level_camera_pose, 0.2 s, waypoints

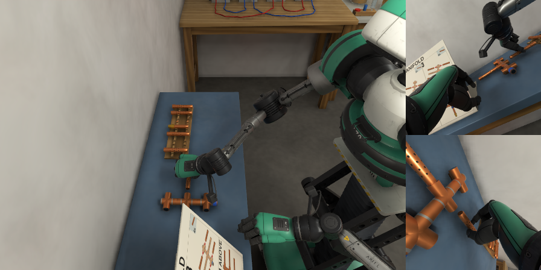R -78 805 643, 1 85 53, -100 -1 4, 4, tips 15 32 124, 16 58 126, 6 45 63, -10 43 56, -22 42 51. L 98 761 402, -54 83 14, 84 55 -4, 13, tips 15 -27 124, 15 -67 125, 6 -44 74, -10 -40 66, -21 -39 60. Base. Camera 837, -2 69 72, 100 3 0
R480701411501585553400499504004t500500500i500500500m500500500r500500500l500500500 L525690350446583514584555496013t500500500i500500500m500500500r500500500l500500500 B500500500

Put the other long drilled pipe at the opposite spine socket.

R481701411501585553400499504000t501515495i502486495l501500500 L525690350446583514584555496014t500501500i500499500
